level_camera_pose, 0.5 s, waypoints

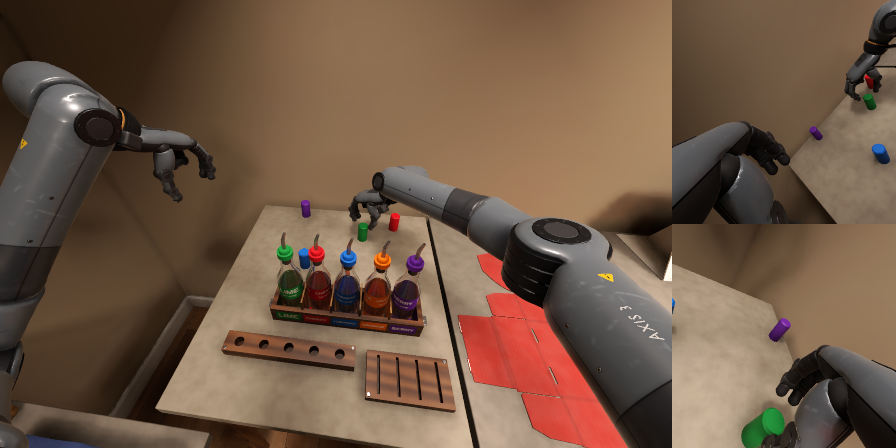R 85 523 612, -4 100 4, -69 -6 72, 43, tips 17 17 124, 26 76 124, 6 77 125, -13 40 66. L -290 283 448, 2 100 6, -37 7 -93, 64, tips 16 -6 123, 27 -87 125, 6 -87 125, -13 -40 66. Base. Head 8 41. Camera 601, 0 66 75, 100 0 0
R521631403496600504431494572043t500500500i500500500m500500500r500500500 L428571362502600506463507407064t500500500i500500500m500500500r500500500 B500500500 E500500

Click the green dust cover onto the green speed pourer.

R521639403 E501500
